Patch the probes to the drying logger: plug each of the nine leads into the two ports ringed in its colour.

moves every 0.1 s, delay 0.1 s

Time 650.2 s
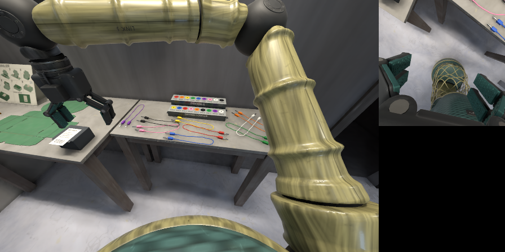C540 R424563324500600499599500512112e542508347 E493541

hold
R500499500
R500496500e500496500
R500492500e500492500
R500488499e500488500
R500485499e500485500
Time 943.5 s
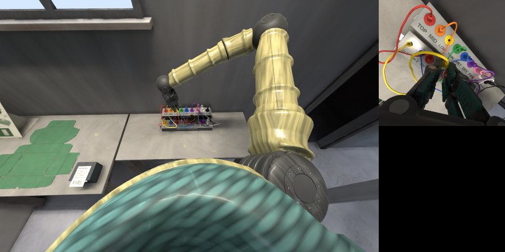C554 R475662402512597521588480543013e574548386 E470554

R500511524511509512500
R500516522511509511500
R499521518511510511500e510522501
R499523511510508510500
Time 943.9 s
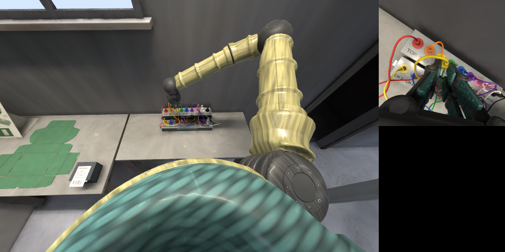C554 R475667412499594535596490528013e580553385 E470554

R499523505508506508500
R500517501505504506500
R500509500
hold
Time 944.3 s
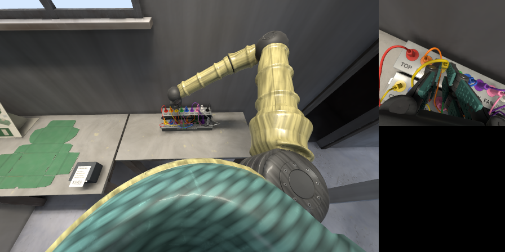C554 R474675416492588546599500517013e582561386 E470554

hold
hold
R507499489501500499500
R513499480501500498500
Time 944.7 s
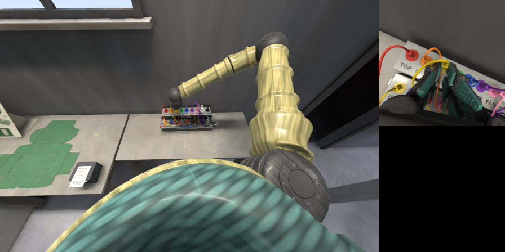C554 R475676415492588547599500517013e582562386 E470554

R511504484
R505510493
R501510498e498507501
R497505500e498506501
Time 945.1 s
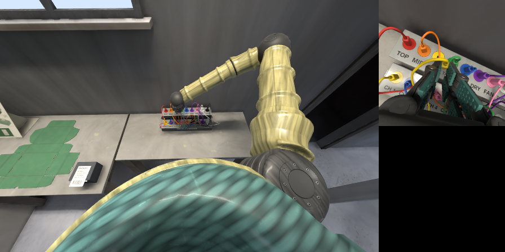C554 R479679410493588547599498517013e584562385 E470554

R484501500
R471500499
R463500499
R465500499
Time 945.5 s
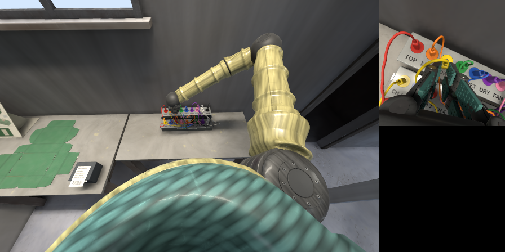C554 R470679410493588547599498517013e577563387 E470554

R480499499e482503504
R496499499
R509499501
R516499503
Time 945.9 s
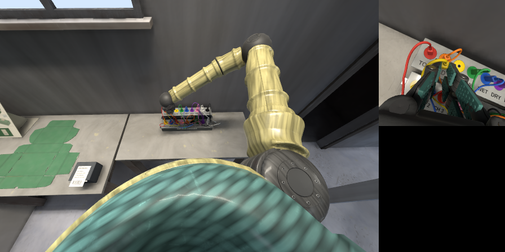C554 R464679410493588547599498517013e569564389 E470554

R519499503
R519498504
R516497511
R512496516
